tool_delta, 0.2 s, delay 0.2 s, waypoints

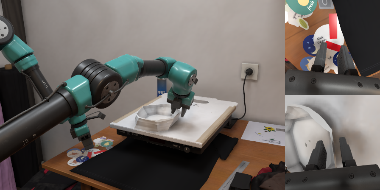R 138 404 1116, -2 88 47, 89 23 -39, 30. L -249 555 1133, 27 96 8, 27 0 -96, 26. Camera 602, -1 29 96, 100 3 0

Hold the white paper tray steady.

R498501506500500500494 L503503522505501485500
